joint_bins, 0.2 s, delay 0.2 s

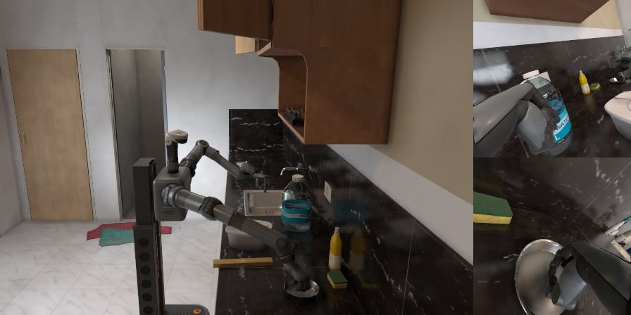R joints 80 66 -115 41 -80 40 -130, 681 -565 22, 0 1 -100, 63 -78 -1, 0, tips 17 37 108, 24 51 109, 6 44 65, -13 42 58. L joints 108 97 -128 118 34 15 80, 588 202 217, 21 -54 -82, -79 39 -47, 0, tips 24 -43 81, 23 -47 124, 6 -44 75, -13 -40 67. Torso joints 622. Camera 405 -1947 961, 0 97 -24, 100 0 0

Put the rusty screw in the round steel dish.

127 127 128 127 129 128 127 0 127 124 129 128 132 130 128 128 128 128 128 128 128 128 128 128 128 128 128 0 128 128 128 128 128 128 128 128 128 128 128 128 128
